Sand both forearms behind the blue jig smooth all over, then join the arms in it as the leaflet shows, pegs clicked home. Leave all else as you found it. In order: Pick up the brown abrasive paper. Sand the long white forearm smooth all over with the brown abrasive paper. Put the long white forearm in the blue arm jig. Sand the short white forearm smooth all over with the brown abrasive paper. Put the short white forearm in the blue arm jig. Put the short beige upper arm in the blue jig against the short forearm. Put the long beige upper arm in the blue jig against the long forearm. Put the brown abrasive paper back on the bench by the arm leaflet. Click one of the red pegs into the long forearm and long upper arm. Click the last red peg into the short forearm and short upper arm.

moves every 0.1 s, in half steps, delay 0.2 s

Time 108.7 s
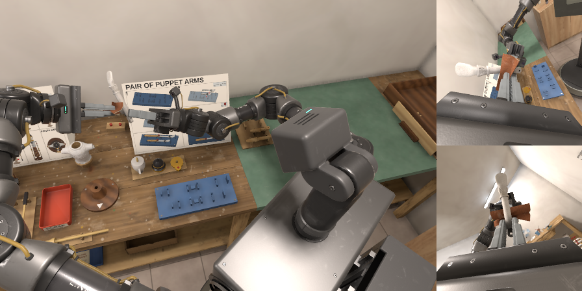C553 R449645385419450469442557558014e561681437 L442641383581542541500570429003e420618290

hold
hold
hold
L503500500
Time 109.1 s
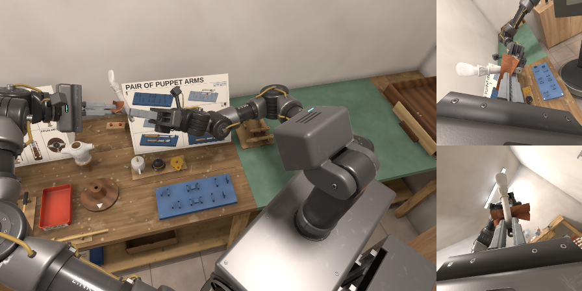C553 R450645386419450469442557558014e561681437 L442641383581542541500570429003e420618290

R500500500506494495500 L485482498
R496500495515484484500 L448452489503498497500
R493500492526474475500e517408535 L423434482506496498500
R495502491530470471500e515396532 L425444475506494495500
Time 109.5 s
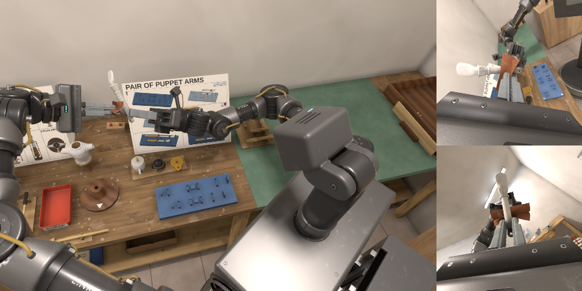C553 R449646386419453466442557558014e562677439 L440639383581542541500570429003e421616291

R496502495526476475500 L459462493
L505476530
L534486548
L530494537
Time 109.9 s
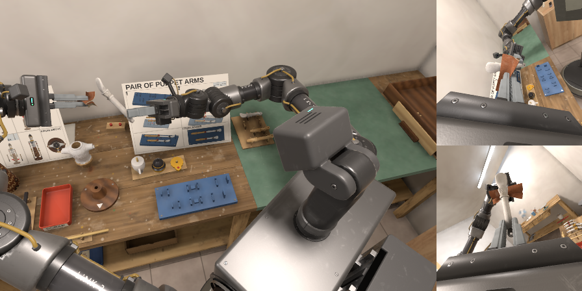C553 R448646384420474446442557558014e564662443 L429629380581538545504572431003e424612293

R504500502500500500500 L512498514
hold
hold
hold
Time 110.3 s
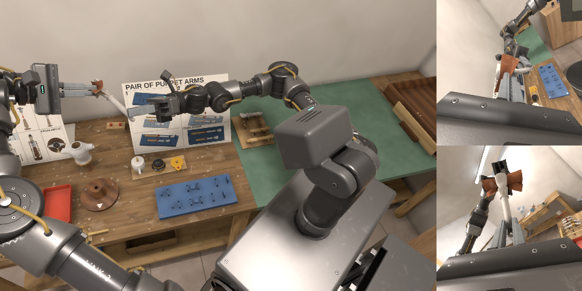C553 R449646385420475445442557558014e564662444 L433628387581538544504572431003e425612297

hold
hold
hold
R499498498
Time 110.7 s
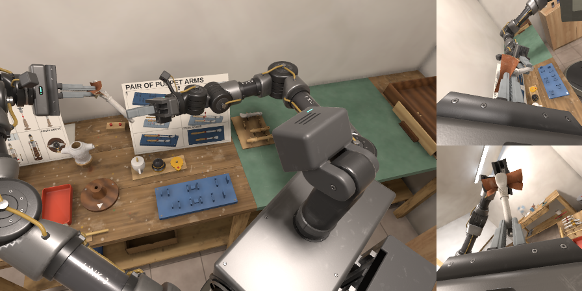C553 R449646384420475445442557558014e564662444 L433628386581538544504572431003e425612297

L497504503
L494508508
L504498502
L519482489
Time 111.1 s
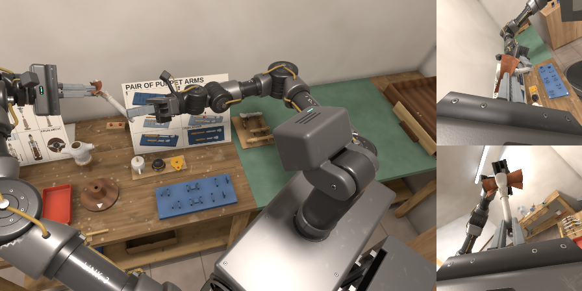C553 R448646384420475445442557558014e564662444 L433628387581538545504572431003e426613298

L512488492
L489512512
L488514513
L512492495500500500500
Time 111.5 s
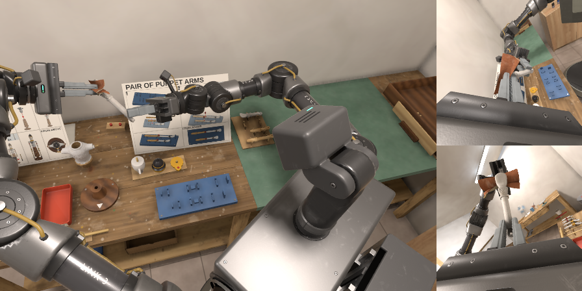C553 R449646384420475445442557558014e564662444 L434627386581538545504572431003e426612297

L513490494
L492510507
L489510509
L513492494
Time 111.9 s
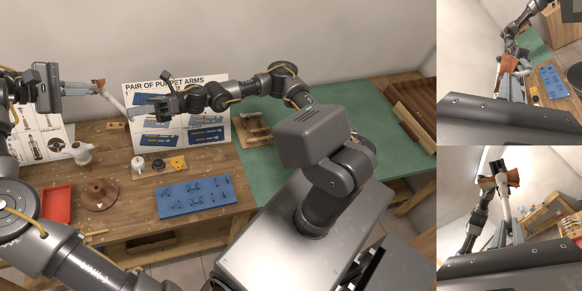C553 R448646384420475445442557558014e564662444 L434627387581538545504573431003e426612298

L514490495
L492510509
L489510509
L512490492
